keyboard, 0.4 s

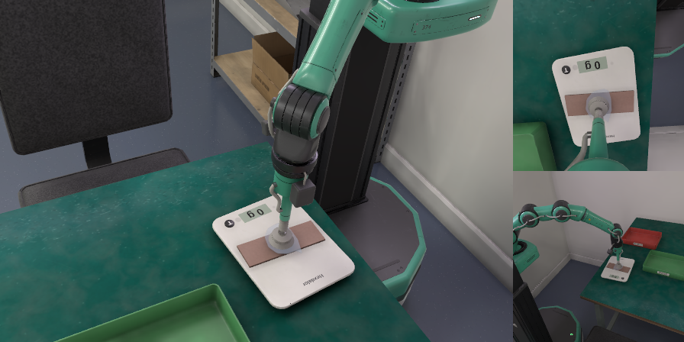R 92 728 645, -1 100 -1, 89 1 46, 0. Camera 753, 5 66 75, 100 -7 0

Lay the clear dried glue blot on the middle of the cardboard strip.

> f9
